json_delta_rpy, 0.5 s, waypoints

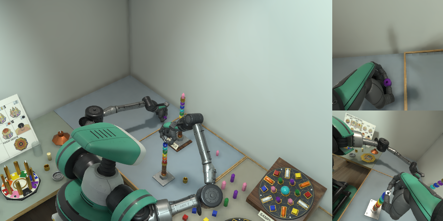R 451 2 1020, -28 2 -96, 10 100 -1, 3, tips 18 34 106, 19 60 107, 7 44 67, -10 41 60, -21 40 54. L 776 334 757, 14 -28 -95, -87 -49 1, 9, tips 17 -29 107, 18 -63 108, 6 -43 74, -10 -40 66, -22 -39 60. Base. Camera -437 -871 2257, 55 54 -64, 72 -69 4

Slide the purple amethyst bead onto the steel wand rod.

{"right": {"position": {"x": -0.4, "y": 0.1, "z": -9.5}, "rotation": {"roll": 0.0, "pitch": 0.5, "yaw": 0.0}, "thumb": {"thumb_x": -0.1, "thumb_y": -1.0, "thumb_z": 0.0}, "index": {"index_x": -0.1, "index_y": 1.0, "index_z": 0.0}, "middle": {"middle_x": 0.0, "middle_y": 0.0, "middle_z": -0.1}, "ring": {"ring_x": -0.1, "ring_y": 0.1, "ring_z": -0.2}, "little": {"little_x": 0.5, "little_y": 0.0, "little_z": -0.1}}, "left": {"position": {"x": 0.0, "y": 0.0, "z": 0.1}, "grip": 0.06, "thumb": {"thumb_x": 0.0, "thumb_y": -2.0, "thumb_z": -1.4}, "index": {"index_x": -0.2, "index_y": 3.0, "index_z": -1.6}, "middle": {"middle_x": 0.1, "middle_y": -0.1, "middle_z": -5.7}, "ring": {"ring_x": 0.1, "ring_y": 0.1, "ring_z": -5.6}, "little": {"little_x": 0.4, "little_y": 0.0, "little_z": -4.3}}, "base": {"forward": -0.1, "left": 0.0, "turn_left": 0.0}}
